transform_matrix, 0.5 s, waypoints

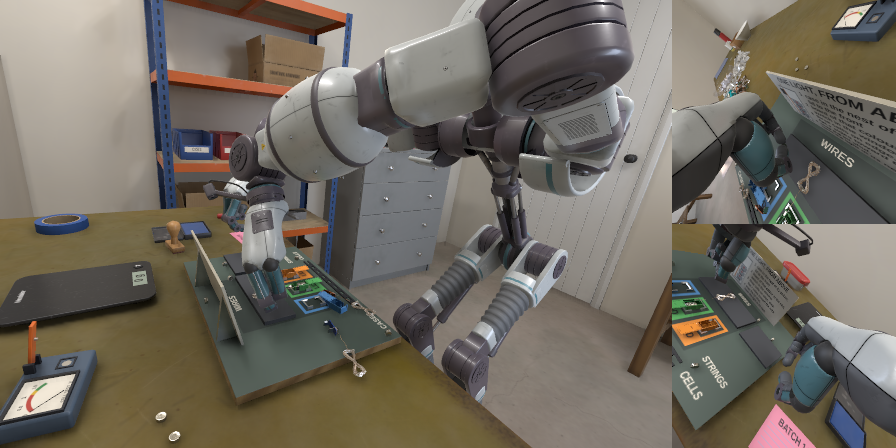R 679 -235 72, 0 0 -100, 91 42 0, 3, tips 24 41 133, 27 75 136, 9 54 93. L 721 65 45, -24 5 -97, -37 -93 4, 0, tips 24 -46 133, 27 -71 136, 9 -55 79. Base. Camera 918 526 357, -53 -79 -31, -84 53 9
right matrix: -0.423 0.906 0.002 0.679 0.906 0.423 0.001 -0.235 0.000 0.002 -1.000 0.072; gripper: 0.003; thumb: 0.024 0.041 0.133; index: 0.027 0.075 0.136; middle: 0.009 0.054 0.093
left matrix: 0.897 -0.370 -0.242 0.721 -0.369 -0.928 0.050 0.065 -0.244 0.045 -0.969 0.045; gripper: 0.000; thumb: 0.024 -0.046 0.133; index: 0.027 -0.071 0.136; middle: 0.009 -0.055 0.079
base: 0.000 0.000 0.000

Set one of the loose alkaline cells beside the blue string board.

right matrix: -0.423 0.906 0.001 0.679 0.906 0.423 -0.001 -0.234 -0.001 0.001 -1.000 0.072; thumb: 0.024 0.042 0.133; middle: 0.008 0.054 0.093
left matrix: 0.797 -0.560 -0.227 0.707 -0.539 -0.829 0.152 0.141 -0.273 0.002 -0.962 0.028; thumb: 0.025 -0.052 0.130; index: 0.028 -0.065 0.132
